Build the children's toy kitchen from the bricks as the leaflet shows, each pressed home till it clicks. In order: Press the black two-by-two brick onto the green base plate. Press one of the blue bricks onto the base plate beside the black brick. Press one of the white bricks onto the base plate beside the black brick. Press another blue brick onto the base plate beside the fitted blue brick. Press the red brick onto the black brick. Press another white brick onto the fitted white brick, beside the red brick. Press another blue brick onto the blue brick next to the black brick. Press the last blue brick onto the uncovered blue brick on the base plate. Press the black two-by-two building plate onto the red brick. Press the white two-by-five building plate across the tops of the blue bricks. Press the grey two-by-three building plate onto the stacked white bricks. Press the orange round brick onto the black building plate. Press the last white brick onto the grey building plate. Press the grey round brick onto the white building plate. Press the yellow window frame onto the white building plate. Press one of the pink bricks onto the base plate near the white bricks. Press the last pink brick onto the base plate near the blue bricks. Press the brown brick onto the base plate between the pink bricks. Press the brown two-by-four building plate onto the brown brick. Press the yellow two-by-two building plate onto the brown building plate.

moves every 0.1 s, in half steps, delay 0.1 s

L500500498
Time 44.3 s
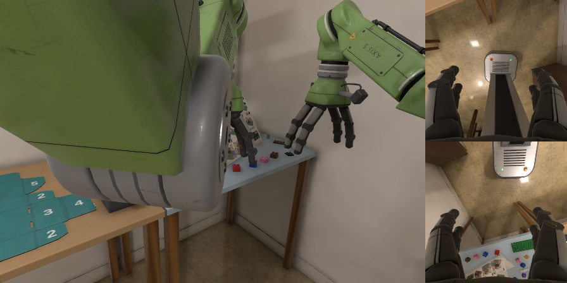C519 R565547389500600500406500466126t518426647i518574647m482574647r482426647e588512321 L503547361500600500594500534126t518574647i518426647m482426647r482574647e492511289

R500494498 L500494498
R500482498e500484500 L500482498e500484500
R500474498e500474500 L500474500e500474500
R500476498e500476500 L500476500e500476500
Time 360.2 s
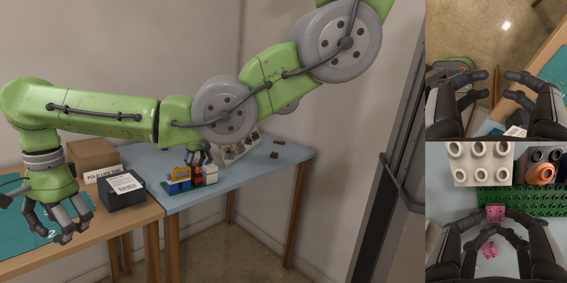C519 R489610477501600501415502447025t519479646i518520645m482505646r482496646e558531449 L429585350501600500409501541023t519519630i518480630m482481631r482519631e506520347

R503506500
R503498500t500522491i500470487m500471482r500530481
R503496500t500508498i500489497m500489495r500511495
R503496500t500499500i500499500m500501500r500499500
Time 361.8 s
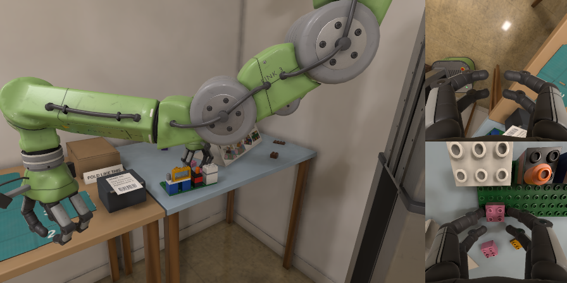C519 R489609477501600502415502447038t519473646i518527647m482526647r482474647e559532449 L429585350501600500409501541023t519519630i518480630m482481631r482519631e506520347

R501478502t500498500i500502500m500503500r500497500
R500460503500498500500
R498448510500496500500r500498500
R487454537498484501500
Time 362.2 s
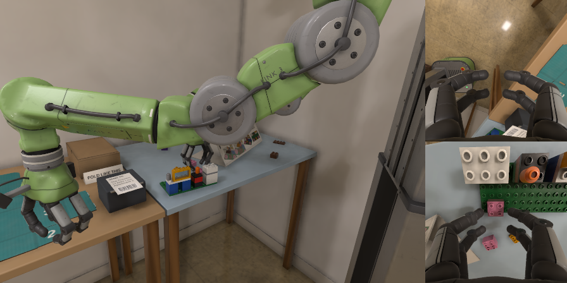C519 R488601478501600502416502446041t519471646i518529647m482529647r482471647e560531449 L429585350501600500409501541023t519519630i518480630m482481631r482519631e506520347

R474470565498472501500
R469488577498468501500
R470500576498470501500
R475506563500474500500
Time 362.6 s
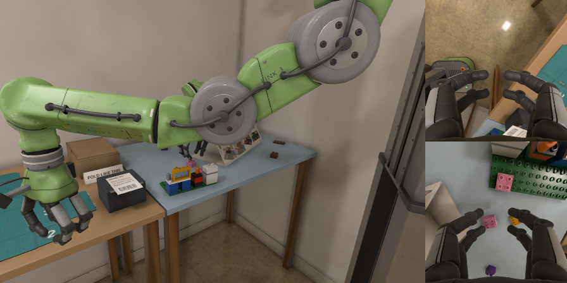C519 R483598491500600501428500431042t519471646i518529647m482529647r482471647e553527455 L429585350501600500409501541023t519519630i518480630m482481631r482519631e506520347

R482506550500478500500
R489508533500484500500
R494508521501490502500
R498506510
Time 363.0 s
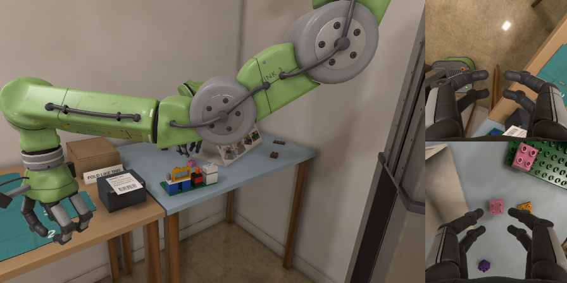C519 R478600501500600500440500420042t519471646i518529647m482529647r482471647e544520463 L429585351501600500409501541023t519519630i518480630m482481631r482519631e506520347

hold
hold
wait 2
R502504499
R500510497498498501500
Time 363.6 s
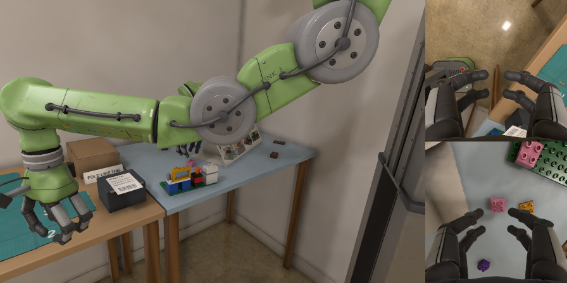C519 R478601501500600500440500420042t519471646i518529647m482529647r482471647e544520463 L429585351501600500409501541023t519519630i518480630m482481631r482519631e506520347

R499518496
R500526494500498500500
R499530496
R502528496
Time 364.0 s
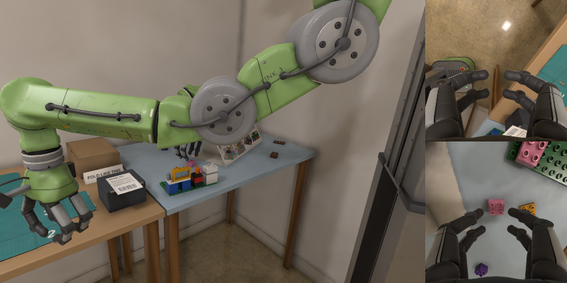C519 R478606500500600500441500419042t519471646i518529647m482529647r482471647e541518464 L429585351501600500409501541023t519519630i518480630m482481631r482519631e506520347

R502518499
R503510500t500502500i500497500m500497500r500503500
R504506499t500505500i500495500m500495500r500506500
R503502500m500495500
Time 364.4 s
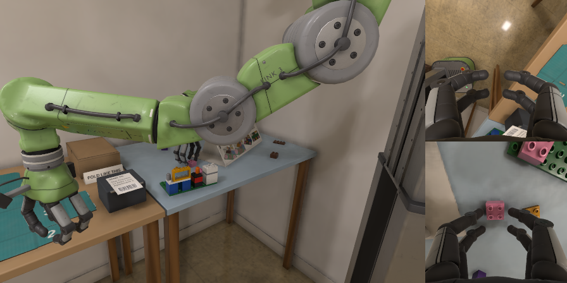C519 R478610500500600500441500419040t519472646i518528647m482528647r482472647e540517465 L429585351501600500409501541023t519519630i518480630m482481631r482519631e506520347

Rt500504500i500495500m500495500r500506500
Rt500504500i500495500m500495500r500506500
Rt500504500i500495500m500495500r500506500
Rt500502500i500499500m500495500r500506500
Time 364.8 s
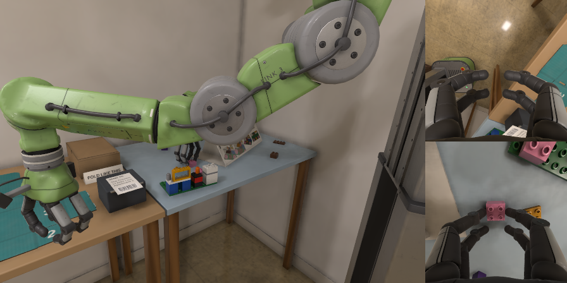C519 R477610500500600500441500419030t519477647i518523647m482522647r482480647e540517465 L429585351501600500409501541023t519519630i518480630m482481631r482519631e506520347

Rt500499500m500495500r500506500
Rm500495500r500506500
Rm500494500r500506500
Rm500494500r500506500
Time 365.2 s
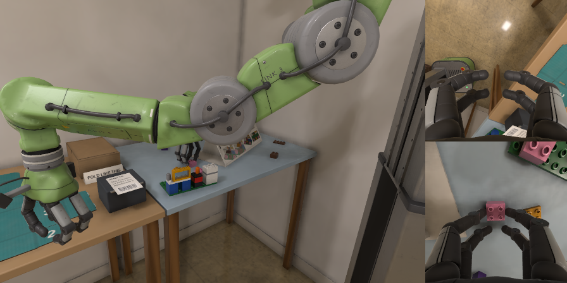C519 R477610500500600500441500419031t519476647i518523647m482516647r482486647e540517465 L429585351501600500409501541023t519519630i518480630m482481631r482519631e506520347

Rm500494500r500506500
Rm500494500r500506500
Rm500494500r500505500
Rm500494500
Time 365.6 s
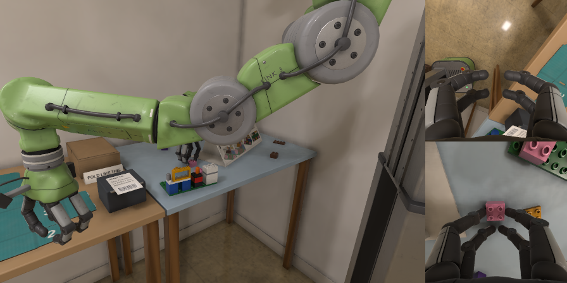C519 R477610500500600500441500419031t519476647i518523647m482509647r482493647e540517465 L429585351501600500409501541023t519519630i518480630m482481631r482519631e506520347

Rt500506498i500491497m500492496r500509496
Rt500517494i500475490m500478487r500523486
Rt500527488i500463481m500466475r500536474
Rt500529486i500461478m500464473r500537471
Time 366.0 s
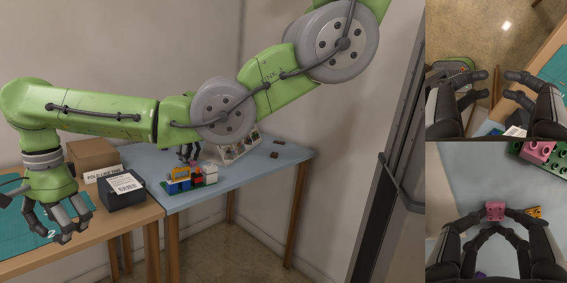C519 R477611500500600500441500419026t519478646i518520646m482506646r482496646e540517465 L429585351501600500409501541023t519519630i518480630m482481631r482519631e506520347

R503492497t500529486r500537472
R503486497
R503476500
R503468500
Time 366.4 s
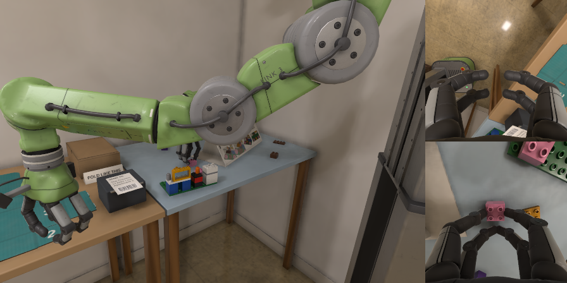C519 R477609500500600500441500419025t519479646i518520646m482505645r482496646e541518465 L429585351501600500409501541023t519519630i518480630m482481631r482519631e506520347

R503466500
R503468497
R502476499
R502484499
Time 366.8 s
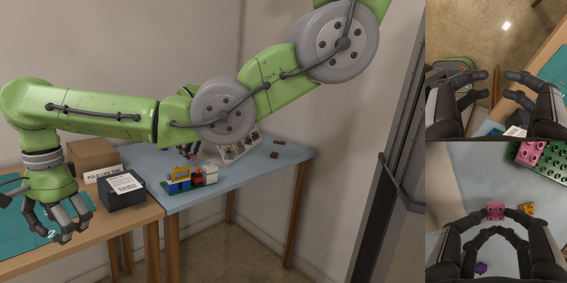C519 R477602500499600500441500419025t519479646i518520646m482505645r482496646e543520463 L429585351501600500409501541023t519519630i518480630m482481631r482519631e506520347

hold
R503496500
hold
hold
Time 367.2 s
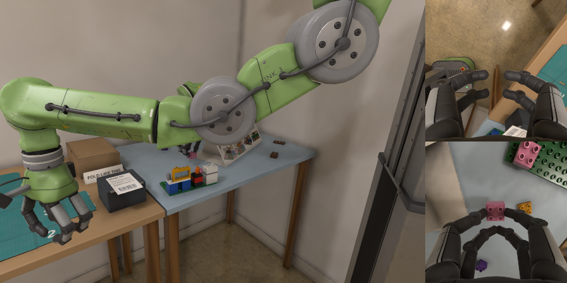C519 R477601500500600500441500419025t519479646i518520646m482505645r482496646e543520463 L429585351501600500409501541023t519519630i518480630m482481631r482519631e506520347

R499498493500502500500
R496498483500504500500
R488496465500508500500
R483494449500514500500
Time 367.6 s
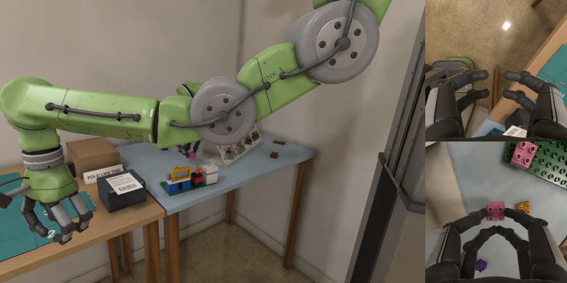C519 R476601498500600500439500421025t519479646i518520646m482505645r482496646e543520461 L429585351501600500409501541023t519519630i518480630m482481631r482519631e506520347

R475494431500518500500
R469496418500522500500
R466498408500526500500
R466498405500526500500
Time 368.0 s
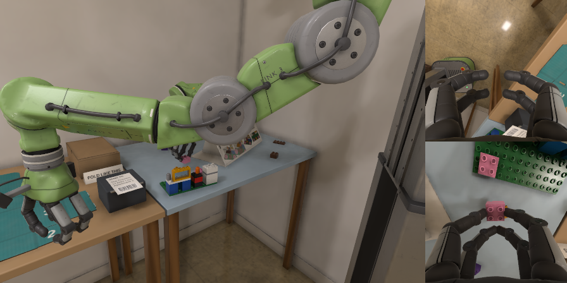C519 R470600482500600500428500430025t519479646i518520646m482505645r482496646e541521454 L429585351501600500409501541023t519519630i518480630m482481631r482519631e506520347

R467500410498524501500
R472504421498522501500
R479514442498516501500
R489526462498510501500
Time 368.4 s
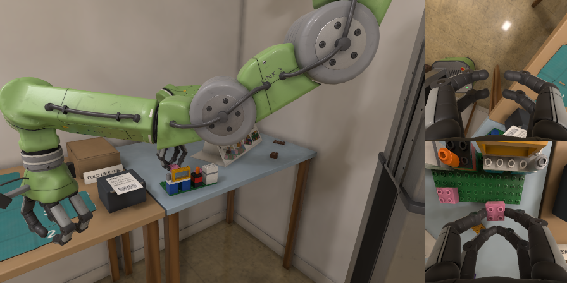C519 R463601464500600500417500444025t519479646i518520646m482505645r482496646e536519448 L429585350501600500409501541023t519519630i518480630m482481631r482519631e506520347

R494526481
R500520494500502500500
R503510500
R503504500
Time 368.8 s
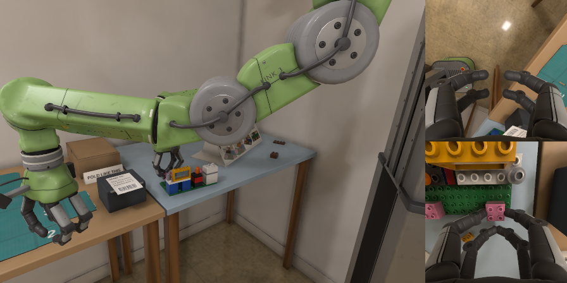C519 R462606460500600500415501447025t519479646i518520646m482505645r482496646e533517447 L429585350501600500409501541023t519519630i518480630m482481631r482519631e506520347

hold
hold
hold
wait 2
R503500503
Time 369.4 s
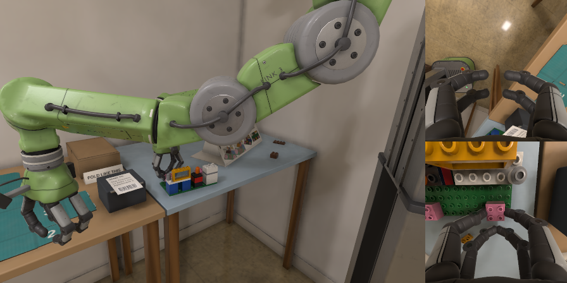C519 R462607460500600500415500447025t519479646i518520646m482505645r482496646e533517447 L429585350501600500409501541023t519519630i518480630m482481631r482519631e506520347

R503502503
R503504503
R504506502
R504502502
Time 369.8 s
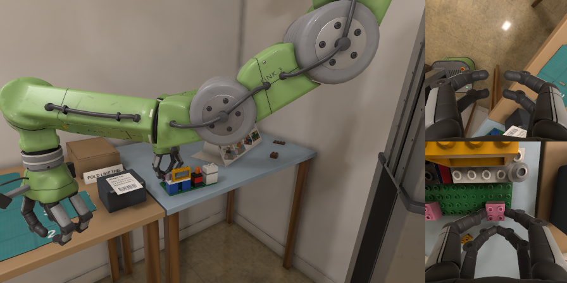C519 R461608460500600500415500447025t519479646i518520646m482505645r482496646e532516447 L429585350501600500409501541023t519519630i518480630m482481631r482519631e506520347

R503498503
R501498502
R502498499
R503500497
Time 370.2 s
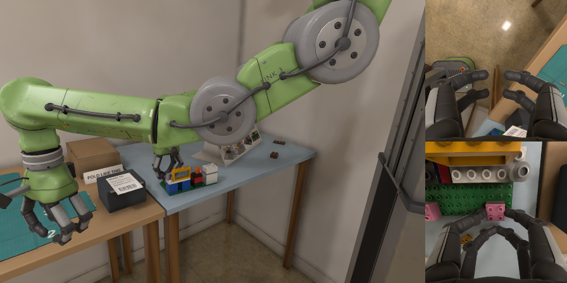C519 R461608461500600500415500447025t519479646i518520646m482505645r482496646e532516448 L429585350501600500409501541023t519519630i518480630m482481631r482519631e506520347

R507500499
hold
R507502502
R504506502
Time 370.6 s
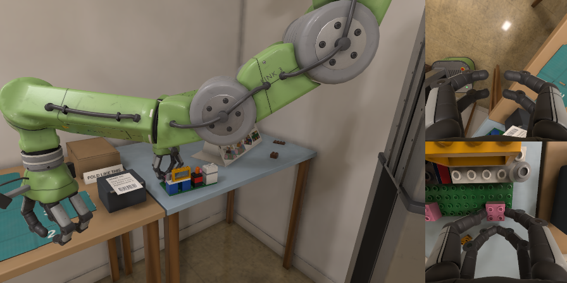C519 R461608460500600500415500447025t519479645i518520646m482505645r482496646e532516448 L429585350501600500409501541023t519519630i518480630m482481631r482519631e506520347

R504510502
R506516500
R504518499
hold
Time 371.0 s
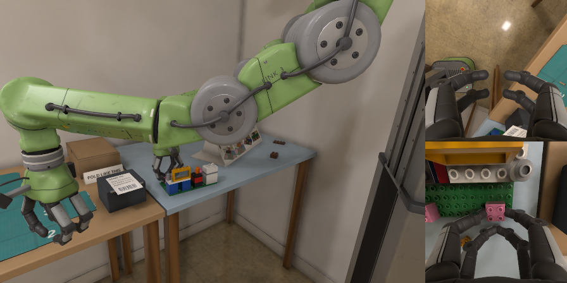C519 R461610460500600500415500447025t519479645i518519645m482505645r482496646e529513448 L429585350501600500409501541023t519519630i518480630m482481631r482519631e506520347

R506514500
hold
hold
hold
R506506500
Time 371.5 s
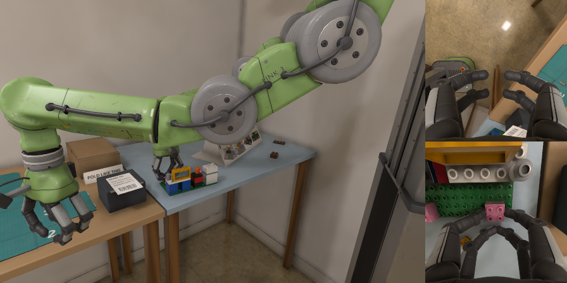C519 R461610460501600500415500447025t519478645i518519645m482505645r482496646e528512448 L429585350501600500409501541023t519519630i518480630m482481631r482519631e506520347

R504498502t500522491i500470486m500472482r500529481
R504496502t500508498i500489497m500489495r500511495
R503496500t500499500i500499500m500501500r500499500
R504496499t500499500i500501500m500501500
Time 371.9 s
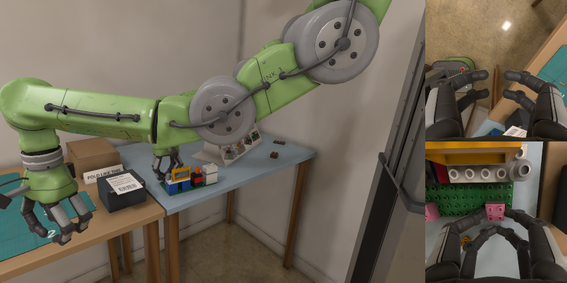C519 R461609461501600500415501447026t519478646i518520645m482506646r482495646e530515448 L429585351501600500409501541023t519519630i518480630m482481631r482519631e506520347

Rt500499500m500501500r500499500
Rt500498499i500501499m500501499r500499499
Rt500494500i500505500m500506500r500494500
Rt500492500i500508500m500514500r500486500
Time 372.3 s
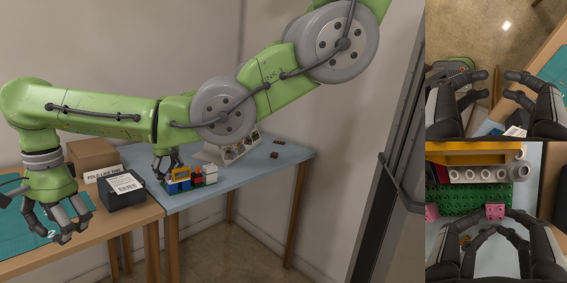C519 R461609460500600500415500447031t519475646i518522645m482508646r482493646e531515448 L429585350501600500409501541023t519519630i518480630m482481631r482519631e506520347

Rt500495501i500508501m500517501r500482501
Rt500499501i500503501
Rt500503501i500499501r500491500
Rt500504500i500497500
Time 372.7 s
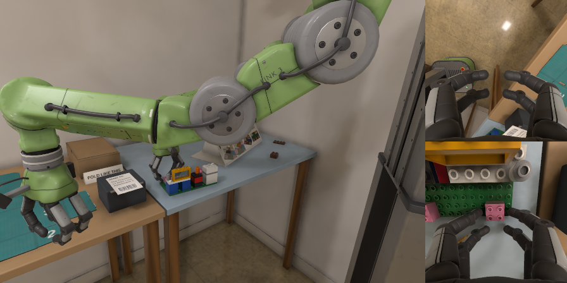C519 R461609460500600500415500447044t519469647i518529646m482524646r482476647e531515448 L429585350501600500409501541023t519519630i518480630m482481631r482519631e506520347

Rt500504500
R504496502
R503488500i500499500
R503478500t500498500i500502500m500503500r500497500
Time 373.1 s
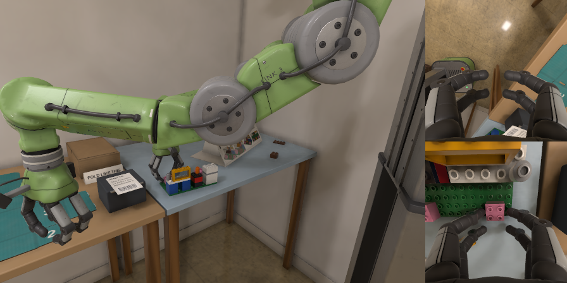C519 R461609461500600500415500447037t519474647i518527646m482526647r482474646e532516448 L429585350501600500409501541023t519519630i518480630m482481631r482519631e506520347

R507462502
R514446504500496500500
R533444514500486500500
R558450524500474500500
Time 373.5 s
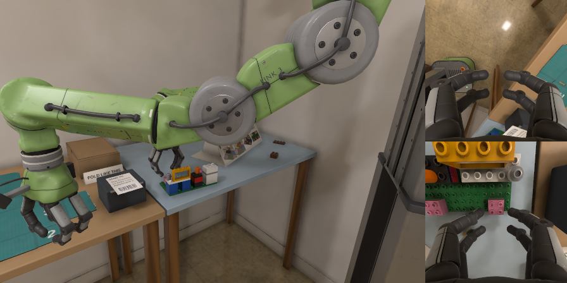C519 R462600461500600500417500445041t519472647i518528646m482529647r482471646e539521447 L429585350501600500409501541023t519519630i518480630m482481631r482519631e506520347

R574458528500466500500
R580468529499464498500
R584472531499464498500
R583474529500462497500
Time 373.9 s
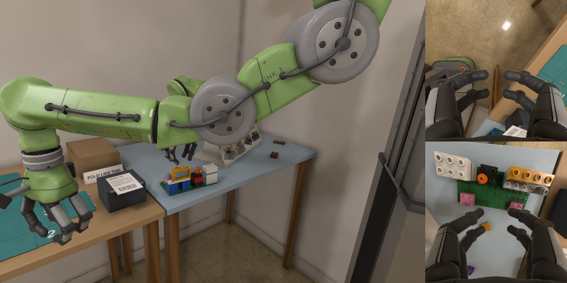C519 R478591467499600500432499426041t519472647i518529646m482529647r482471646e555529447 L429585350501600500409501541023t519519630i518480630m482481631r482519631e506520347

R583476529500462497500
R583478529502462499500
R583486529502462499500
R583494532500462497500
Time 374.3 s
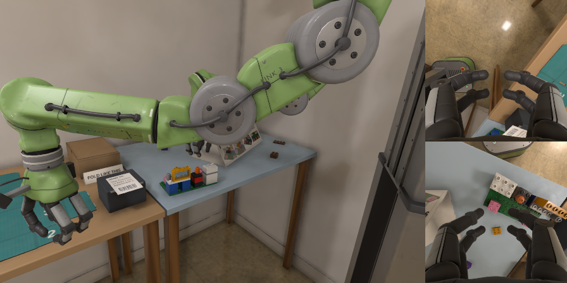C519 R493587473499600500452499412041t519472647i518529646m482529647r482471646e566531446 L429585350501600500409501541023t519519630i518480630m482481631r482519631e506520347

R581504536500462497500
R578510541499462498500
R573514545500462500500
R570512551502462499500
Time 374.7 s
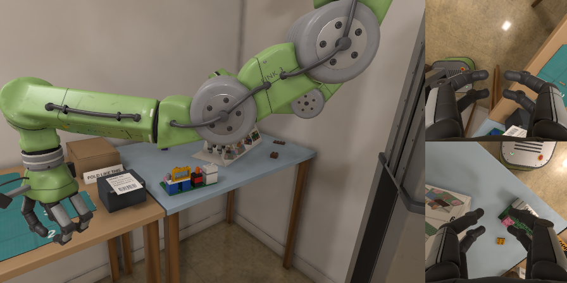C519 R512587482499600499483499402041t519472647i518529646m482529647r482471646e580533443 L429585350501600500409501541023t519519630i518480630m482481631r482519631e506520347

R567512553502462499500
R565512555502462499500
R564512556502462499500
R564512559502462499500
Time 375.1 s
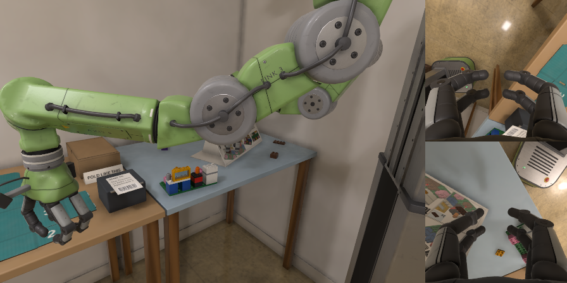C519 R526590493499600500511500401041t519472647i518529646m482529647r482471646e584533442 L429585351501600500409501541023t519519630i518480630m482481631r482519631e506520347

R564512556502464499500
R565512555502464499500
R568512552502462499500
R569512549502462499500
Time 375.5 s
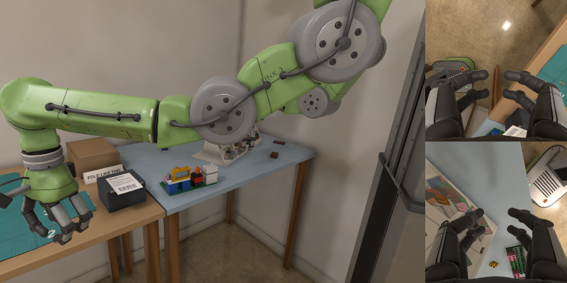C519 R540593506500600499538500407041t519472647i518529646m482529647r482471646e585532444 L429585351501600500409501541023t519519630i518480630m482481631r482519631e506520347

R570512545500462500500
R573510542500462500500
R576510540502462499500
R575512536502464499500
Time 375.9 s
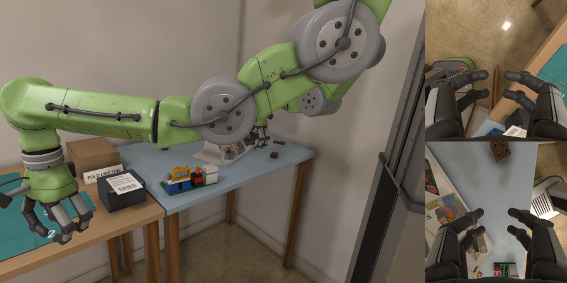C519 R553595515499600499560499420041t519472647i518529646m482529647r482471646e586532445 L429585351501600500409501541023t519519630i518480630m482481631r482519631e506520347

R573510530502466499500
R567510526502468499500
R557510520502474499500
R544510515502480499500
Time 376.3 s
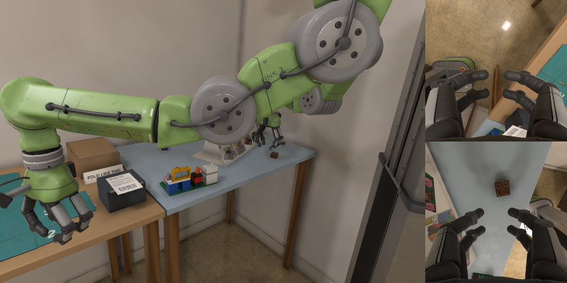C519 R570598522500600499580500440041t519472647i518529646m482529647r482471646e587531448 L429585351501600500409501541023t519519630i518480630m482481631r482519631e506520347

R532512510502484499500
R521512506500490500500
R511506504
R506502500
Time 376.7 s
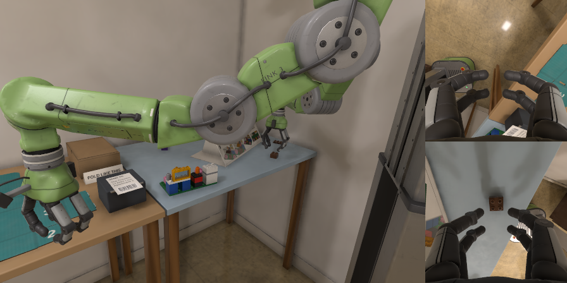C519 R576600524500600499585500448041t519472647i518529646m482529647r482471646e588531449 L429585351501600500409501541023t519519630i518480630m482481631r482519631e506520347

hold
hold
hold
hold
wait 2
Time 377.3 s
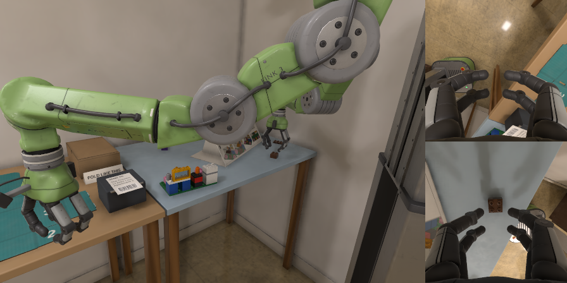C519 R576601525500600499585500448041t519472647i518529646m482529647r482471646e588531449 L429585351501600500409501541023t519519630i518480630m482481631r482519631e506520347

hold
R502504499500498500500
R502510499
R500520500501498502500
R500528500503498500500
R502532499
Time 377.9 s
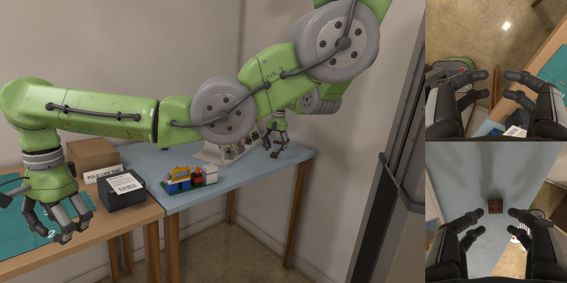C519 R576603525500600500586500449041t519472647i518529646m482529647r482471646e588532449 L429585351501600500409501541023t519519630i518480630m482481631r482519631e506520347

R502528499500498500500
R502520499
R503512500t500503500i500498500m500497500r500503500
R503506500t500505500i500496500m500495500r500505500
